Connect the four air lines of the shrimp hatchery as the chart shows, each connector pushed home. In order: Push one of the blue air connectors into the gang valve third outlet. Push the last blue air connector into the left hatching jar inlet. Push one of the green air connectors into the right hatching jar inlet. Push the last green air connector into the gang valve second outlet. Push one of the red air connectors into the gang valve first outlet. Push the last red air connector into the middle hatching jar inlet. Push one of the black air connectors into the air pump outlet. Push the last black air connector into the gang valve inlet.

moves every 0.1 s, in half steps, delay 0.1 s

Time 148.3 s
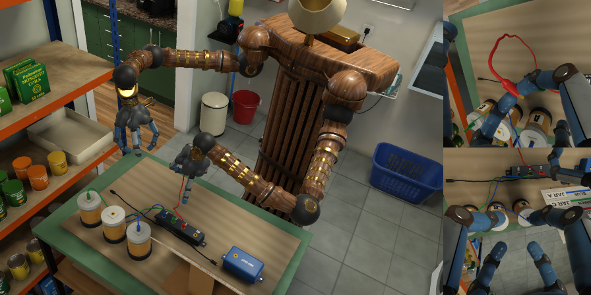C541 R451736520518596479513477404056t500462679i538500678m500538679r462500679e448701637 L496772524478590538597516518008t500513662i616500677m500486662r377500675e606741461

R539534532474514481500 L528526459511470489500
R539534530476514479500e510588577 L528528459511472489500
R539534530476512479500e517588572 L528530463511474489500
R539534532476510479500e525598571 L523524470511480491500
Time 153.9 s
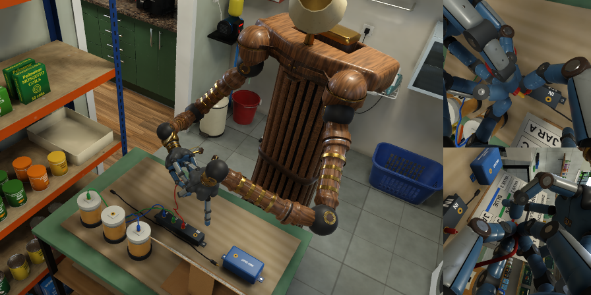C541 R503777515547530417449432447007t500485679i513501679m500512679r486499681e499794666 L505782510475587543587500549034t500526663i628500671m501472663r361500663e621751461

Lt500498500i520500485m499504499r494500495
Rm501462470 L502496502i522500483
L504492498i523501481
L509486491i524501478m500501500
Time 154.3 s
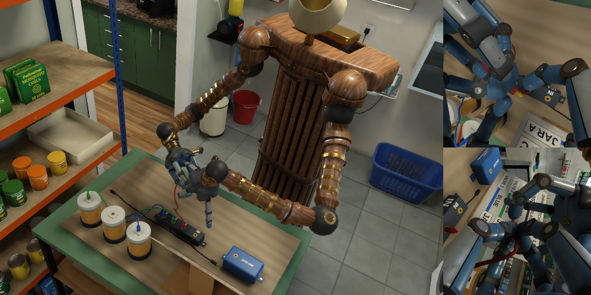C541 R502777515547530417449432447007t500485678i513501679m500512679r486500680e498793667 L506782510476587543587500549029t500524663i633500668m500475663r354500658e621751460

L520470480i525500476
L539444472i523500477
L563432478i518500480e546478481
Rt500525484i465498475m501464473r538500471 L586442501i502500498e560486484
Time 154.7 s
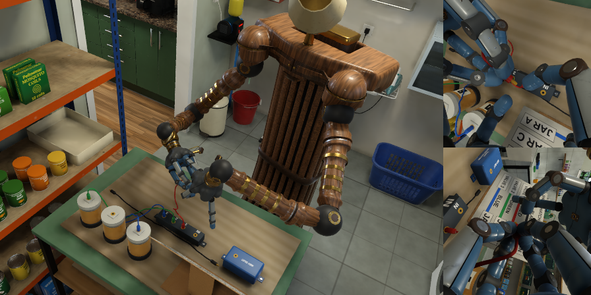C541 R503778515547530417449432447007t500485678i513501679m500512679r486500680e499794666 L512774505475587543587500550028t500524663i656500647m500476663r354500658e628747457

Rt500519488i473498482m501471480r531500478 L598460520i492500509e569502491
Rm501472481 L604478527i490500510e572516502
Rr531501479 L586490523i492500508e562520506
Ri473498482 L543496515e530508503
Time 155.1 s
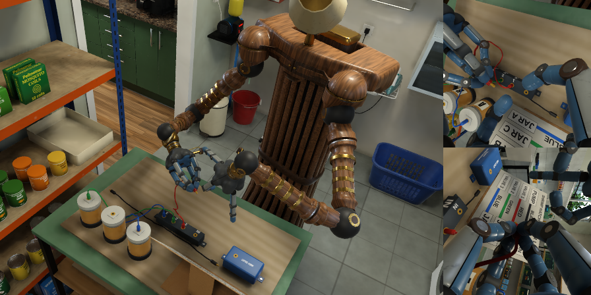C541 R503777515547529417449432447007t500485679i513500679m500512679r486499681e499794666 L533767509474587543587501550028t500524663i648500655m500476663r354500658e644750457

L512500505
L500502502
hold
hold
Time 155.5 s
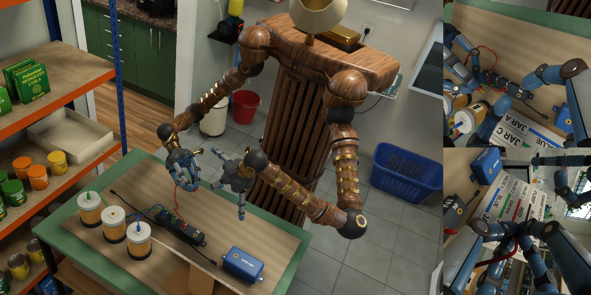C541 R503778514547530417449432447007t500485679i513500679m500512680r486499681e499794666 L535767510475587543587500550028t500524663i646500657m500476663r354500658e645750457

hold
L504498504
hold
hold
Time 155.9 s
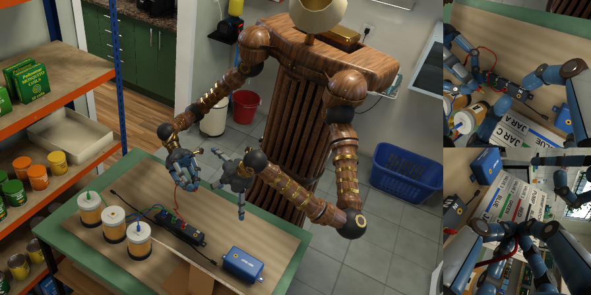C541 R503778515547530417449432447007t500485679i513500679m500512680r486499681e499794666 L536767510475587543587500549028t500524663i646500657m500476663r354500658e645750457

hold
R481496510510504501500 L495508489503494506500
R458490518520506500500 L488520479505490511500
R443486522526508501500t500521487i471497481m501470480r533500477 L483528470506486515500
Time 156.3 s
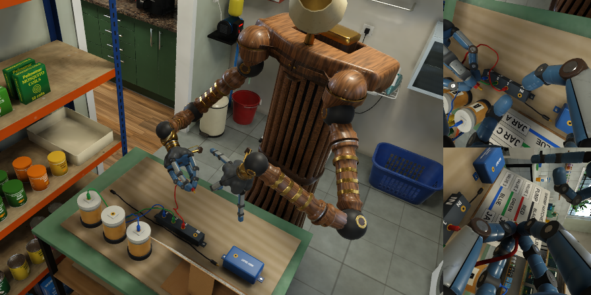C541 R498777516545536418448436443007t500485679i513500679m500512680r486499681e494790667 L534769507470585544585502553028t500524663i646500657m500476663r354500658e648754459

R433486523530510501500t500520488i473497483m501472481r531500479 L478534463508484517500
R429486525532512499500e417422503 L478536461510482519500
R429486525532512501500t500523485i469497479m501468478r534500475 L478536461510482521500
R427484525532514503500t500521486i471497480m501470479r532500477 L478536461510482519500
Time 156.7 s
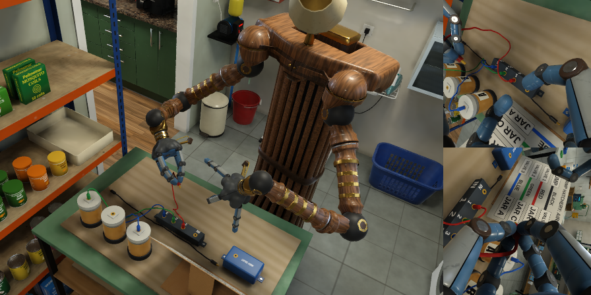C541 R482775522538555426443451434007t500485679i513500679m501512679r486499680e477774669 L528777499453576546577509563028t500524663i646500657m500476663r354500658e656768469

R429484521532516503500t500524484i467498477m501467476r536500474 L478536461512482519500e525554547
R426486514532516503500t500526482i464498474m501464473r539500470 L478536461512482519500
R427486506530516503500t500524484i467497477m501467476r535500474 L479534466510484517500
R426488494530518503500t500526482i464497474m501464473r539500470e444414460 L483530470508486515500
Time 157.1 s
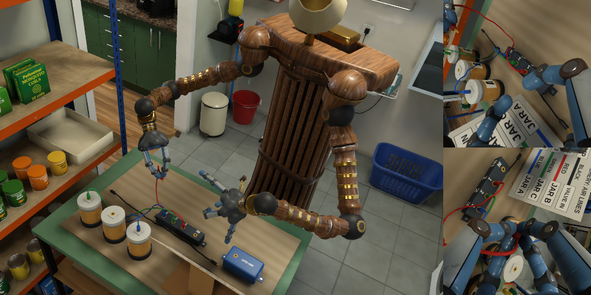C541 R465773525529572437435466432007t500485679i513500679m501512679r487499680e464757665 L522785490438564545567513573028t500524663i646500657m500476663r354500658e660779479

R427490484530518505500t500525483i466497475m501465474r537500472 L486522476507490513500
R430490473529518507500t500526482i464497474m501464473r539500470 L495510487503494506500
R435490463529520507500t500527481i463497472m501462471r540500469 L500502496
R442492454529520509500e467420410
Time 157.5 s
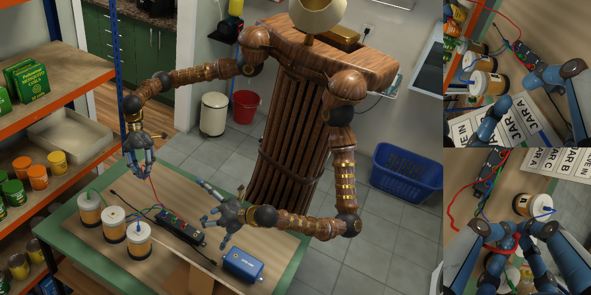C541 R448771519518586452427479435007t500485678i513500679m501512679r487499680e454739652 L520788486432559544562514577028t500524663i646500657m500476663r354500658e661784484

R447494446527520509500e474420401
R452496441527522511500
R454496439527522511500
R454498437525522513500
